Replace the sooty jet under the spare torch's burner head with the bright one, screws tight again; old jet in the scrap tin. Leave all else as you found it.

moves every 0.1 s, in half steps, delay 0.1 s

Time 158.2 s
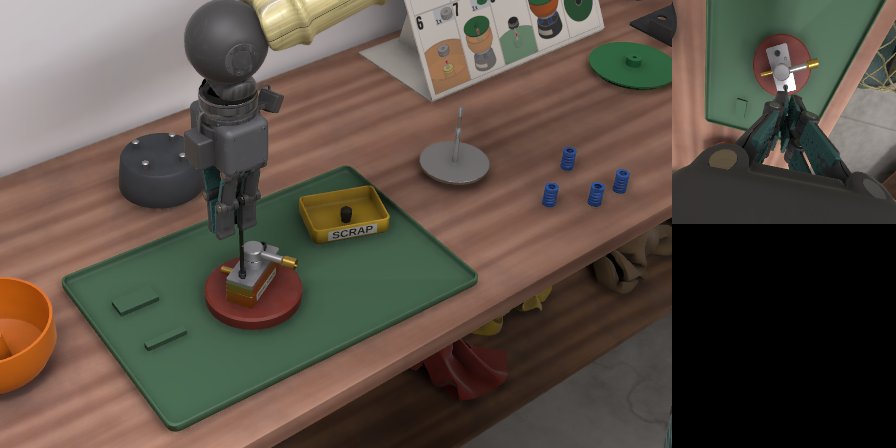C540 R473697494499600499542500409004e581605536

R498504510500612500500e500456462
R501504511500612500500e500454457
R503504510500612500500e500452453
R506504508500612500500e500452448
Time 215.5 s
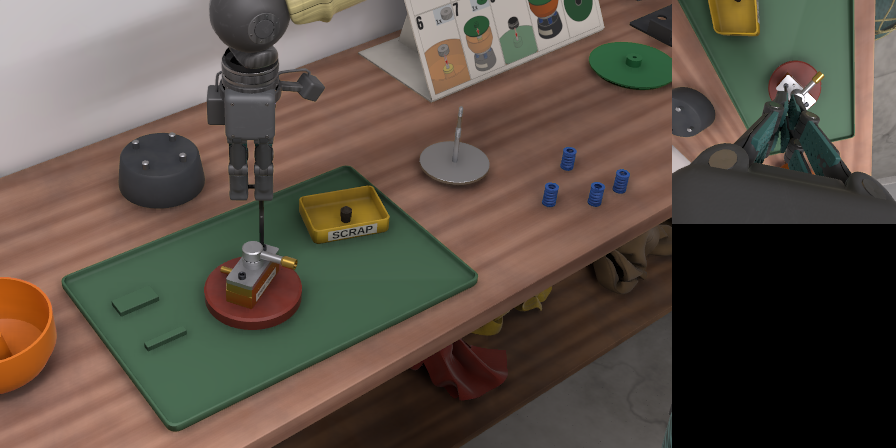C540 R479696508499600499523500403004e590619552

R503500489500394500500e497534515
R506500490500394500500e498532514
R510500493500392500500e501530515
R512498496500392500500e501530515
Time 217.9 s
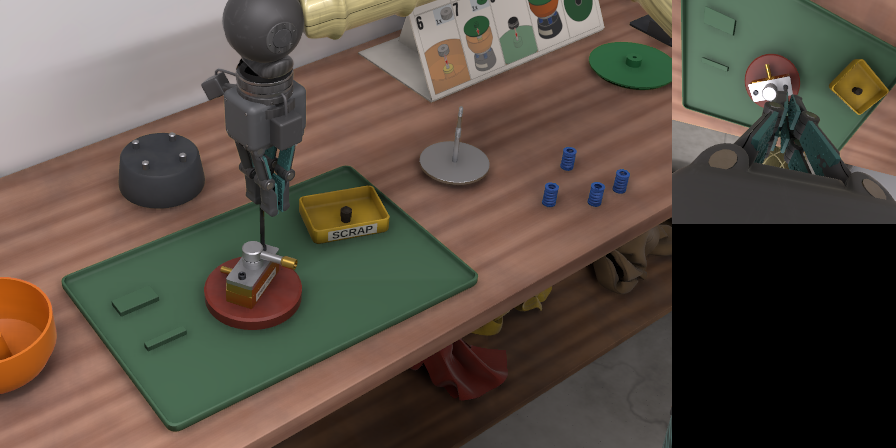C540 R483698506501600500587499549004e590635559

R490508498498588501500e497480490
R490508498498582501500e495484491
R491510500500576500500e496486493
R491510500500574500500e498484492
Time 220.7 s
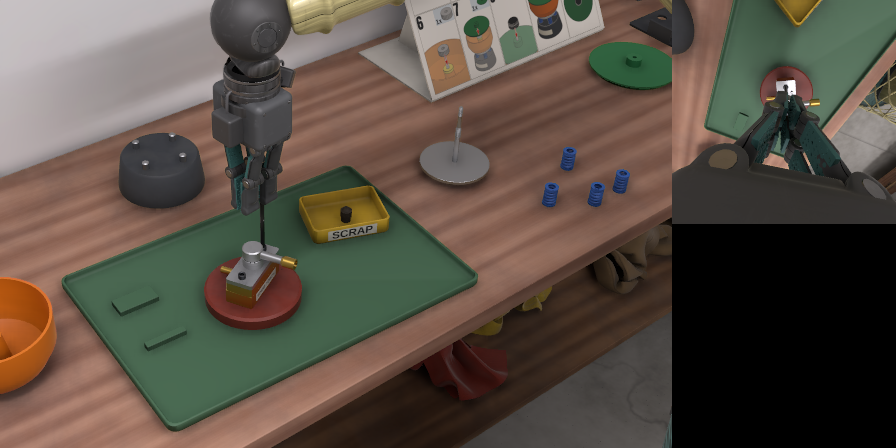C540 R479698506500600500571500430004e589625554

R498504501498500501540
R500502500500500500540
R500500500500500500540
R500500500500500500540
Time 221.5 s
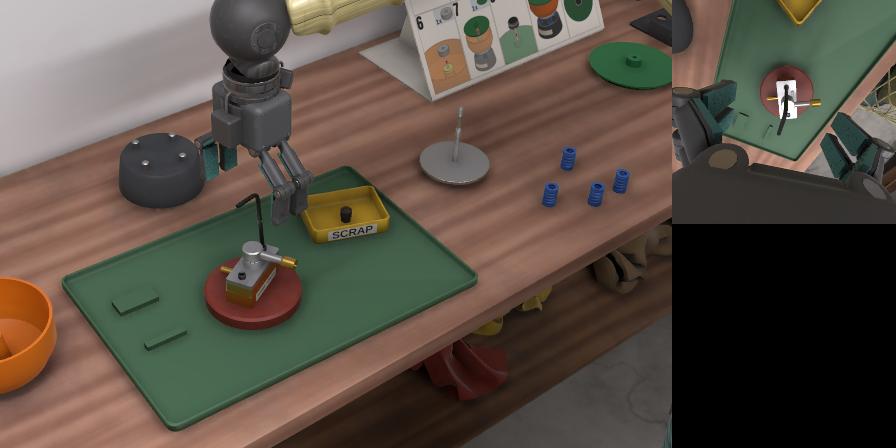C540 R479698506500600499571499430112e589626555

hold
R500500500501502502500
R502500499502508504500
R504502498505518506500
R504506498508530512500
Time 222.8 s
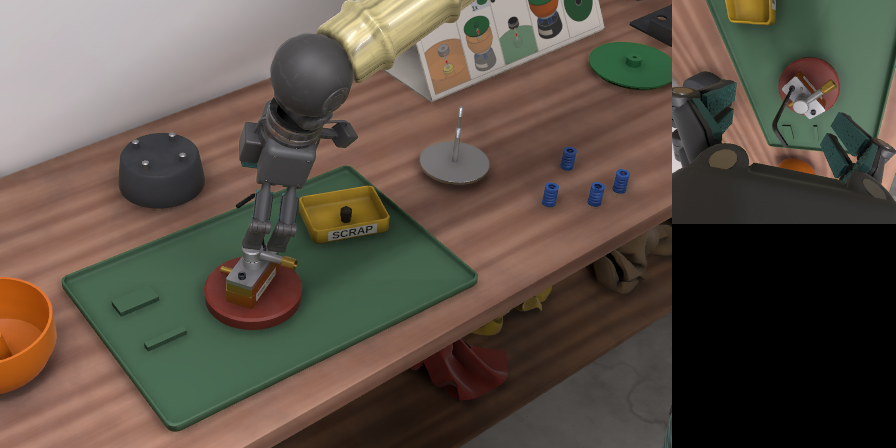C540 R482703506471592526495526404112e595610550

R507510496500550538500e499484489
R507510496498548539500e496492493
R507508496496546540500e493500495
R507508496496542540500e490508498
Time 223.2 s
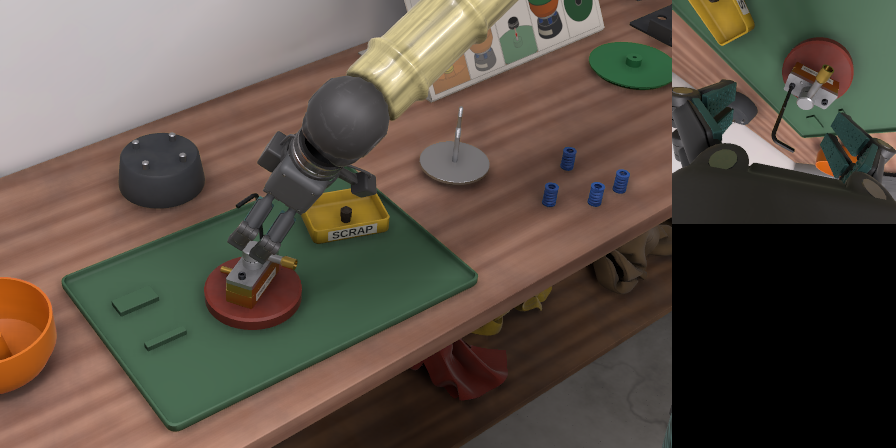C540 R484705505458582540454519413112e595608548

R507510496494538537500
R506508499496528527500
R504504500498518519460
R502502499498508510460
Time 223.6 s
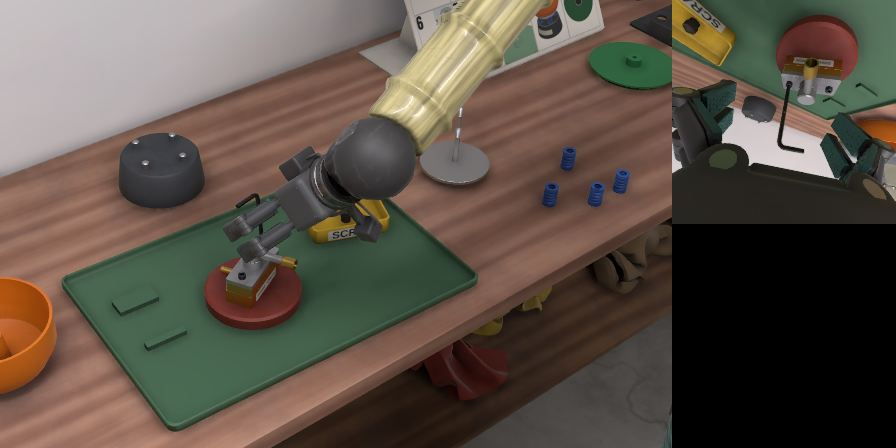C540 R485707505450572549431502427112e593610548

R500500500499502503460
R500500500500500500460
R499500498500500500472
hold
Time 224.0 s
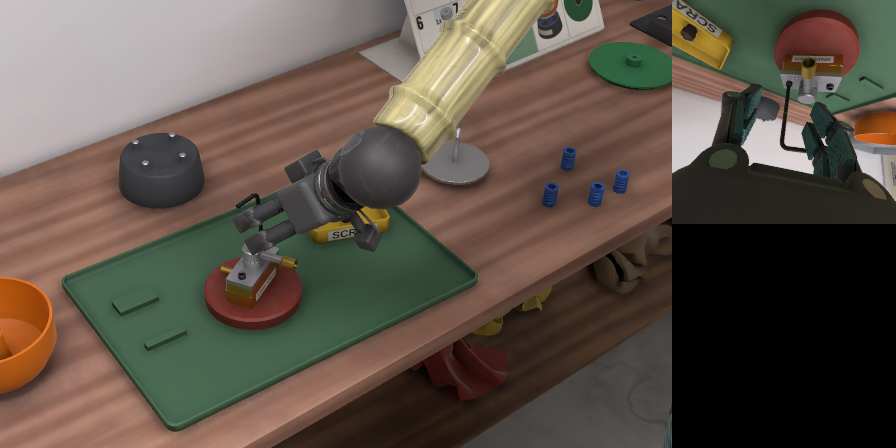C540 R485707505449571550430499429045e593610548

hold
hold
R501498502502496499500
R501498502502494499500
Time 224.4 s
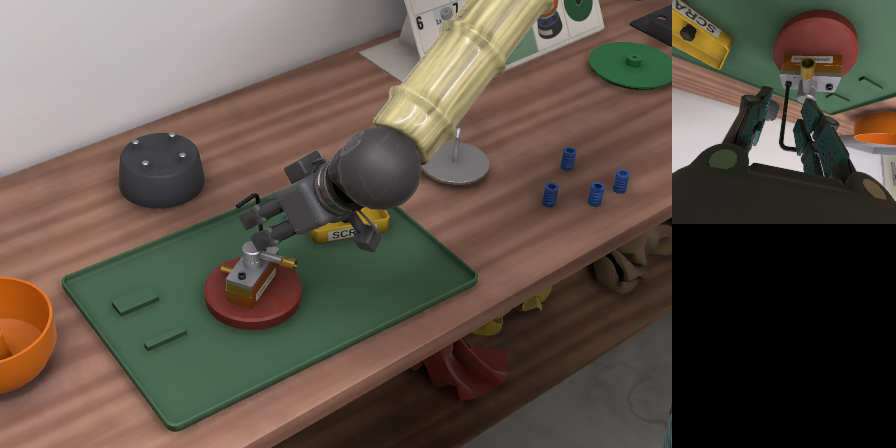C540 R485707505449570549430500428040e593610548

hold
hold
R500500500500500500460
hold
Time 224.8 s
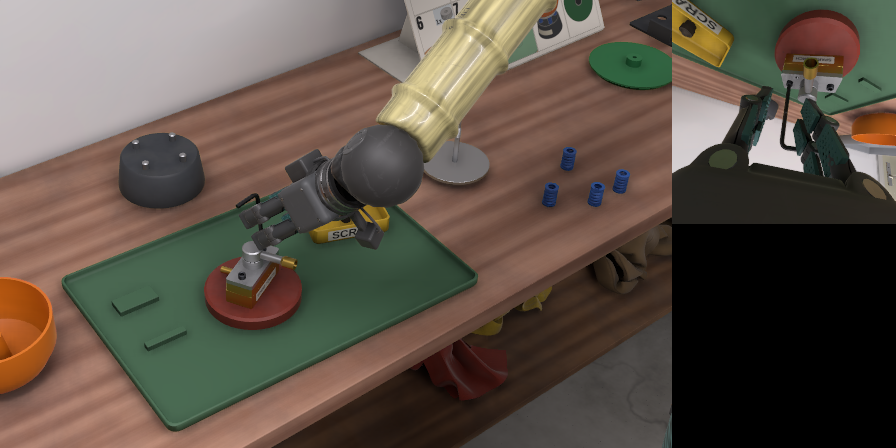C540 R485707505448570549432500427040e594610549

hold
hold
hold
hold
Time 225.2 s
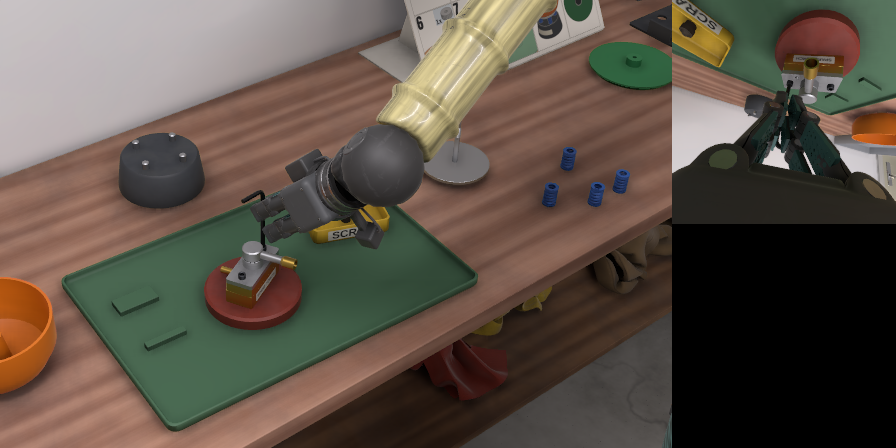C540 R485707505448570549432500427005e594610549

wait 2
R499490498499500498500
R497478499495500496500
R493462499487500489500e519492506
R484454499477502481500e522496511
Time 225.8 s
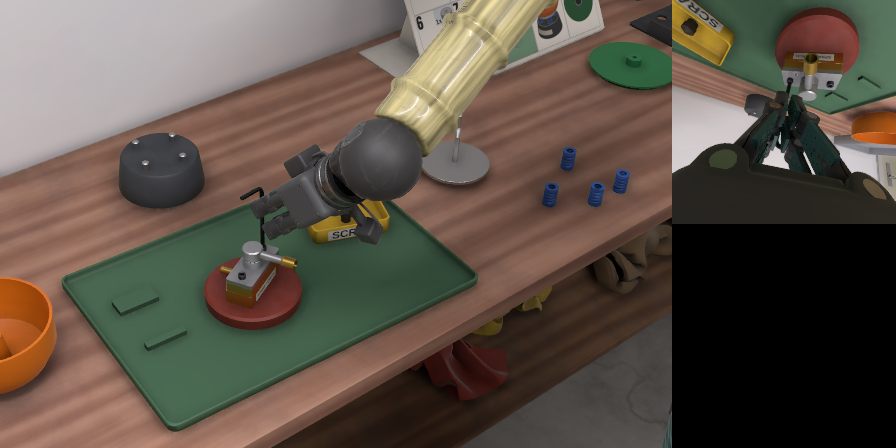C540 R485704505450573547431500427005e596608549

R471454497464504474500e511508512
R463460494456504467500e493526513
R456472489454504463500e471542508
R451484487454506463500e449556501
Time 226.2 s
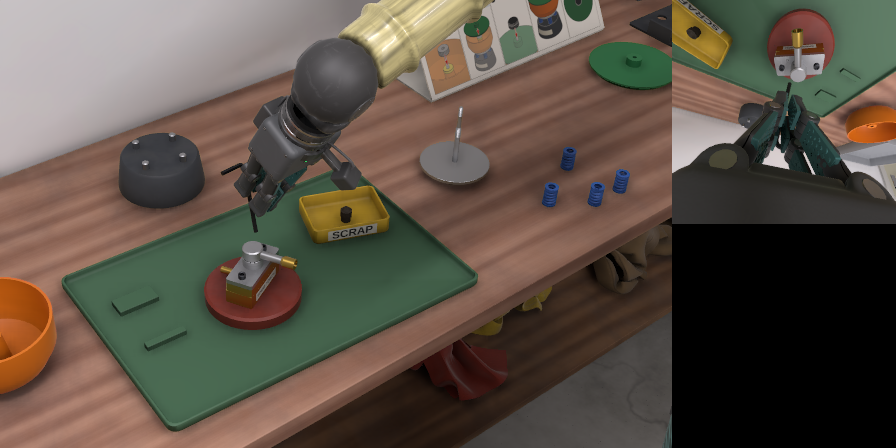C540 R479694504469592525429495430005e594613551

R445496485456506462500e434566494
R443506482456506462500e422574484
R444520479456506462500e413582475
R444530479458506461500e407588464
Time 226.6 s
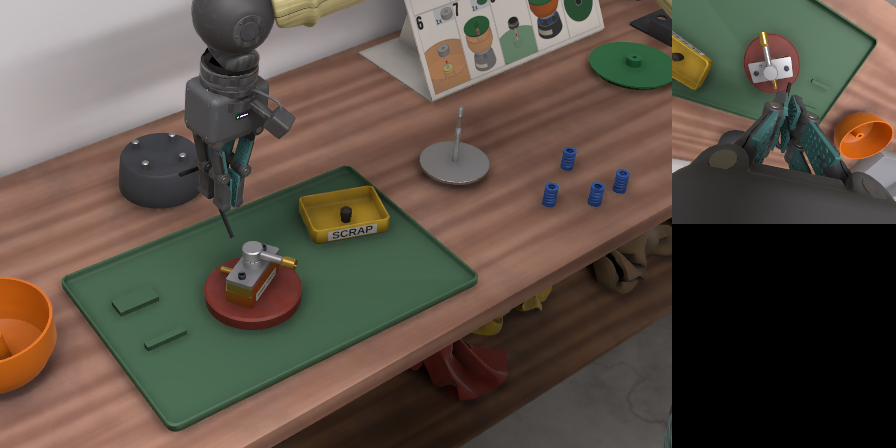C540 R467694501498600491424493435005e578629548

R445544481459506460500e405596455
R450556481458506458500e405606446
R456570484459504460500e410612438
R461578486463504463500e417614430
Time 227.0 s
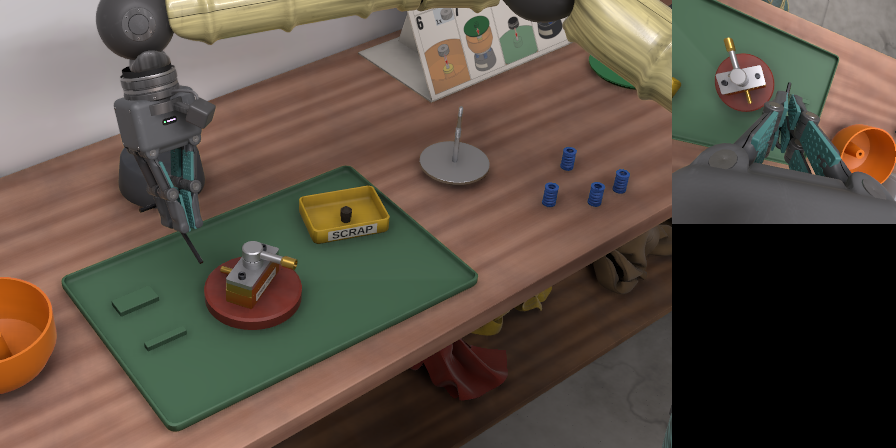C540 R455703497526587459420496441005e557651537

R471582488473504469500e431604432
R480582488483502480500e448586443
R489570492493500490500e473560465
R495552496
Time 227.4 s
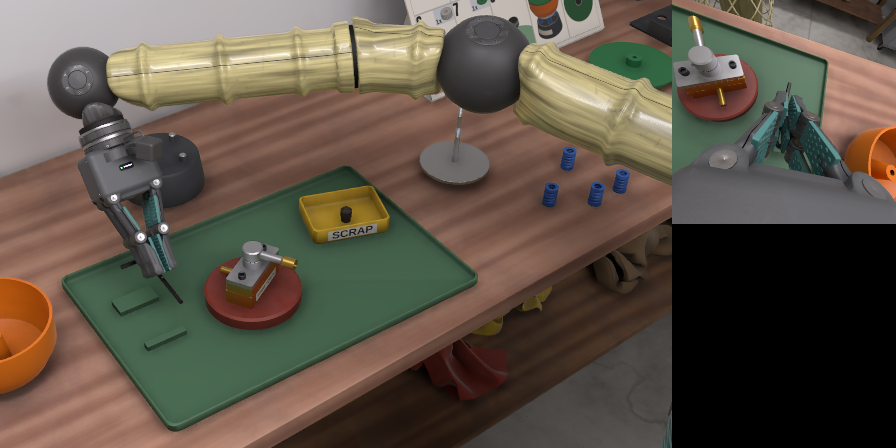C540 R449721495540571442418500442005e546670525

R499532498502500499500
R502520499
hold
hold
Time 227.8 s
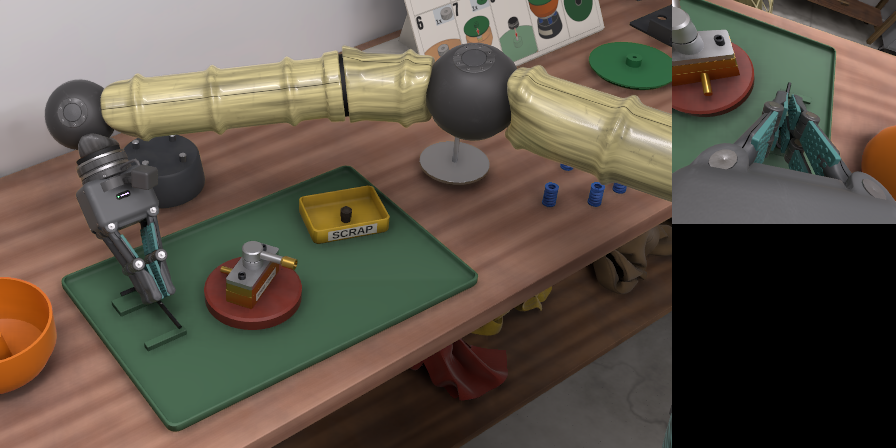C540 R449727495541571442418501442005e545673524

hold
hold
hold
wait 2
R499500498501500502500
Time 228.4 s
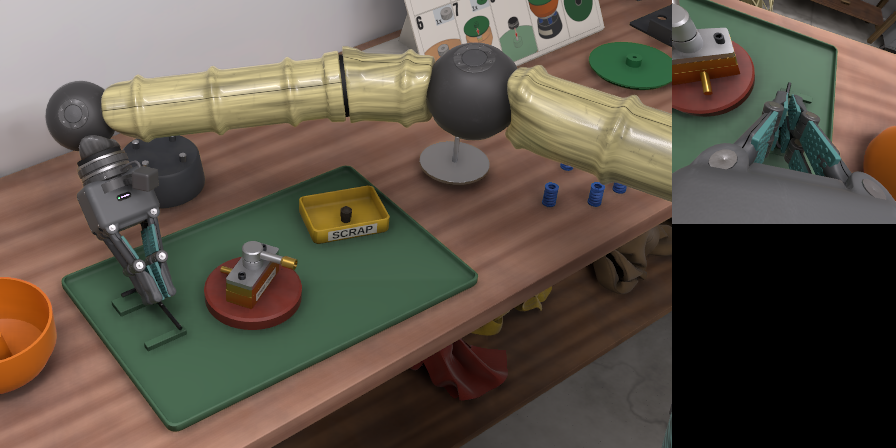C540 R449727495541571443418501442005e545673524

R499502498505500504500
R500506500505500504500
R500506500504500503500
R499508498
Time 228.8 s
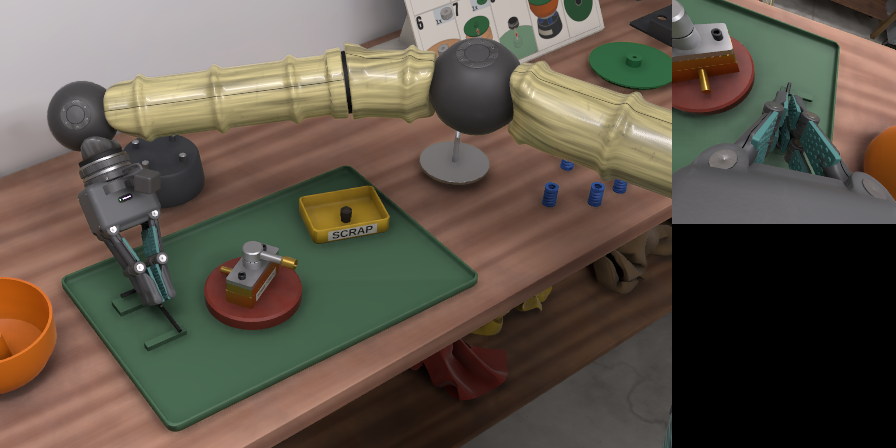C540 R449728495539573445418500442005e546672525

R499510498
R502508499
R500498500
hold
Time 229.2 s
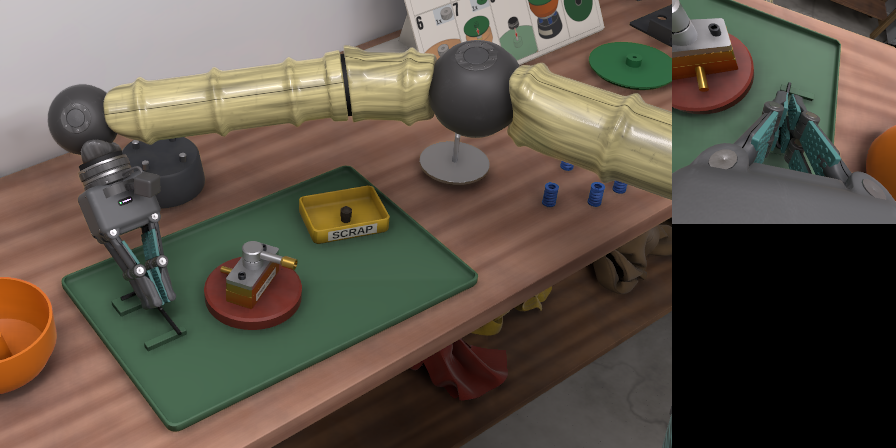C540 R449729495539573444418500443005e546672525

hold
hold
hold
hold
R502500499500500500516
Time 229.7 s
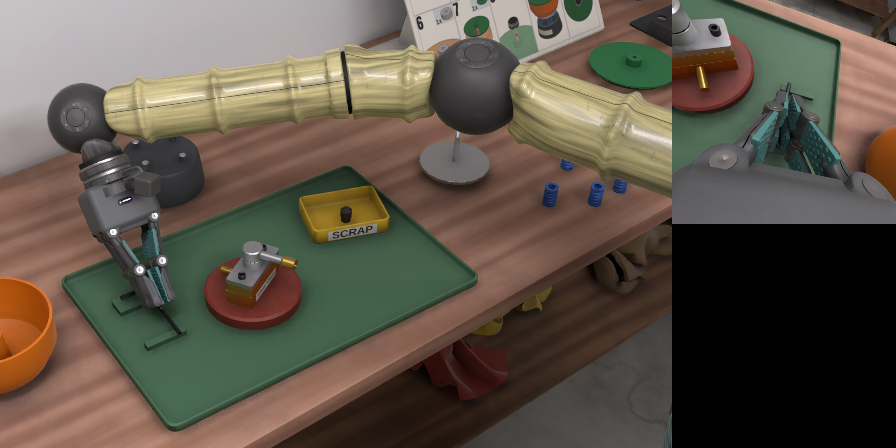C540 R449729495539574445418500442005e546672525

hold
hold
hold
hold
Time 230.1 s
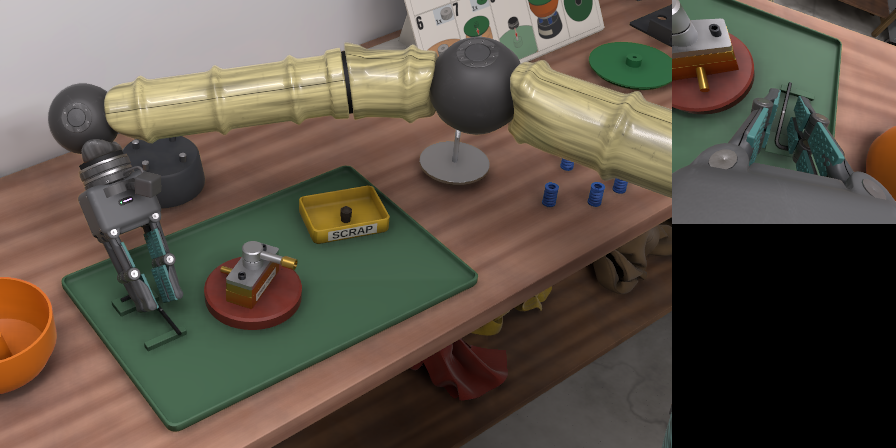C540 R449729495539574445418500442022e546672526

hold
R499488498501500502500
R499474498501498506500
R504450500506494520500
R507428501513490534500e550424558
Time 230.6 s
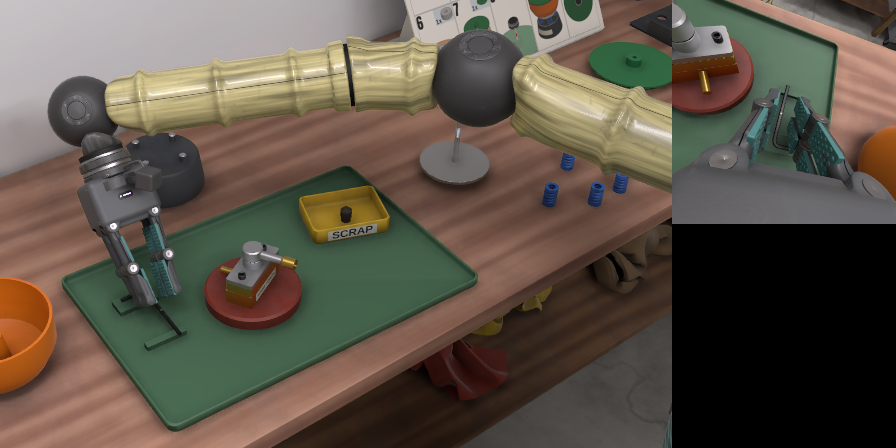C540 R449724494535577447420496441022e549666529

R516414501518486547500e569406573
R523414497522480556540e585404578
R529424496526478559540e591406572
R534434496529476557540e590414562
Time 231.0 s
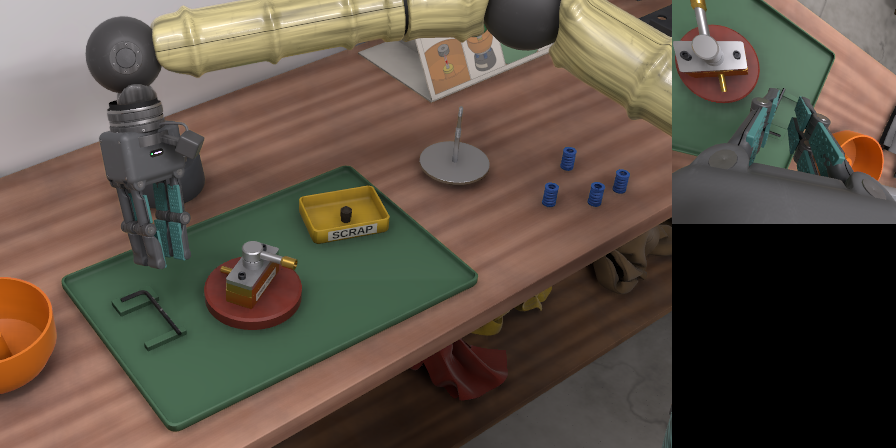C540 R453706494507594465434478428043e566646544

R538448496533476555537e590422553
R539460493535476554500e585430544
R538472494535476551500e577434532
R533482494539476550500e569438521
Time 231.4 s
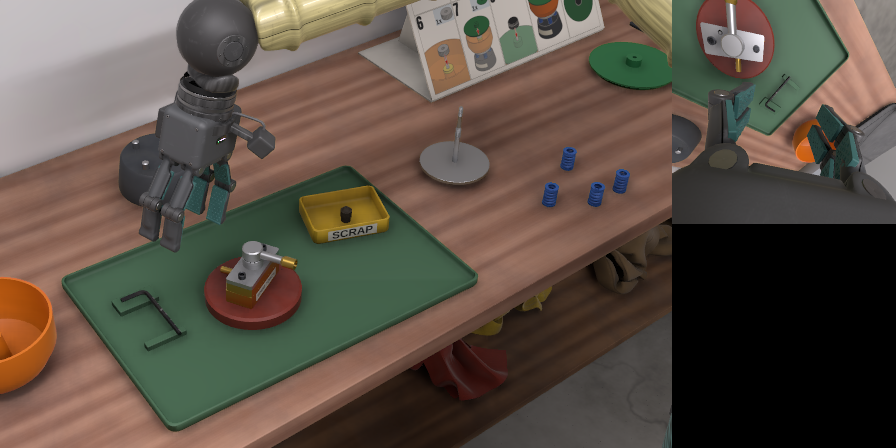C540 R462697493472595490458478412080e584629553

R527492495542476546500e555444510
R521500496541478540500e539454502
R511502499532484531500e524468499
R504504498522490520500e511484499
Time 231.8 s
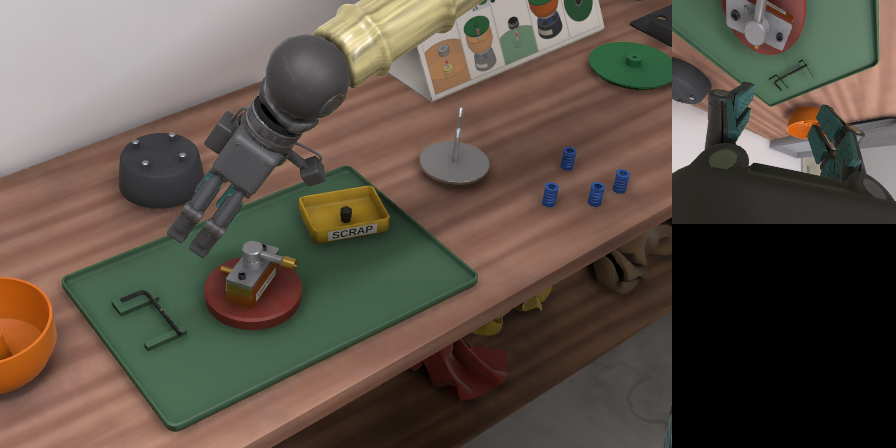C540 R466696492445583509477496403080e593620554

R500502500510496511500
hold
R502500499500500500500
hold
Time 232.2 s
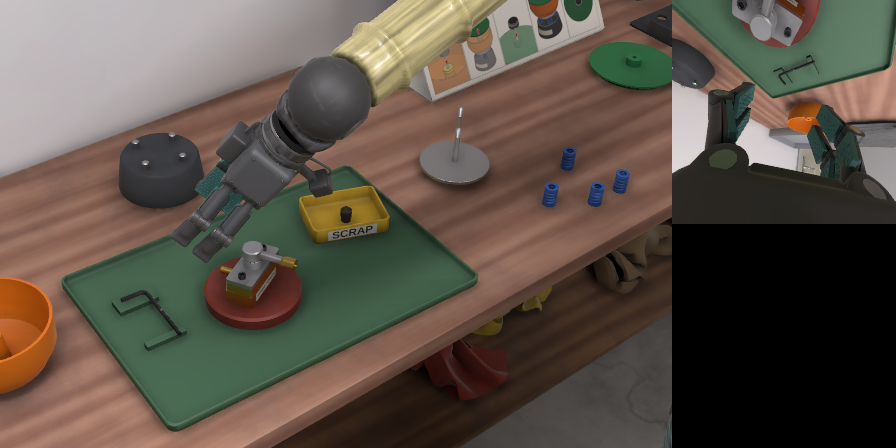C540 R466696492440579512479500402080e594619554

R500500500
hold
hold
hold
hold
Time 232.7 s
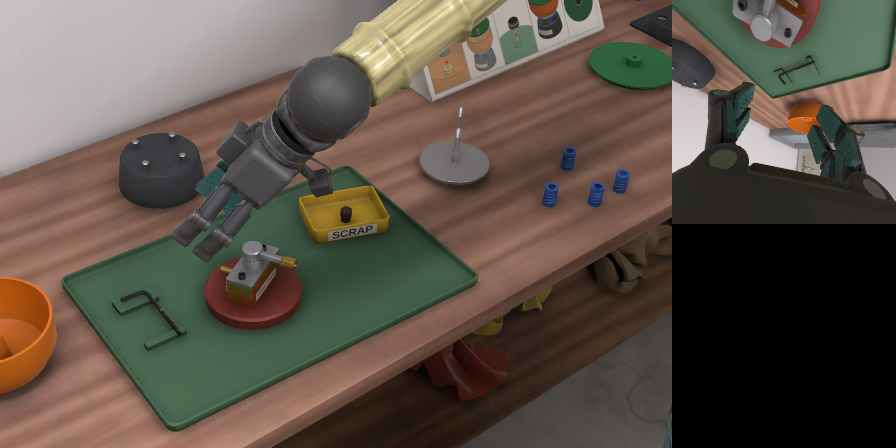C540 R466696492441580512479500402080e594619554

hold
hold
hold
hold
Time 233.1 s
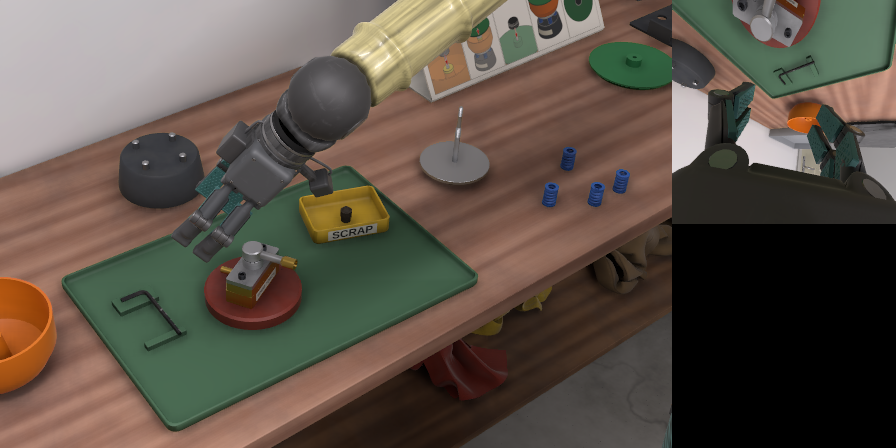C540 R466696492441580512479500402080e594619554

hold
hold
hold
hold
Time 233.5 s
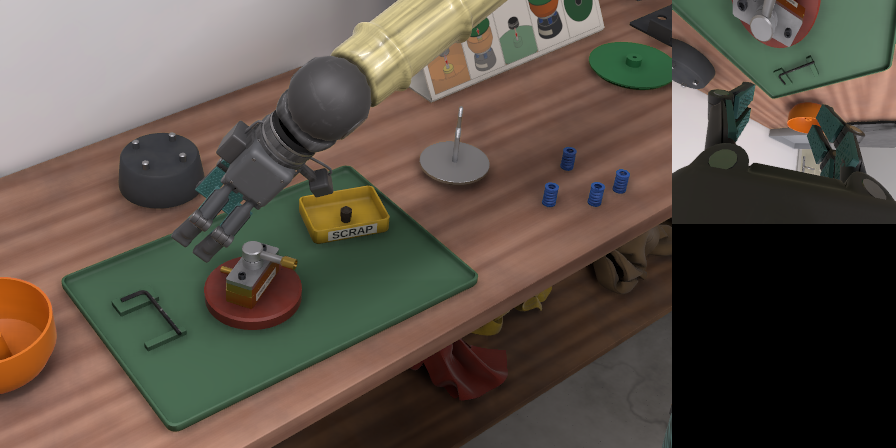C540 R466696492441580512479500402080e594619554

done
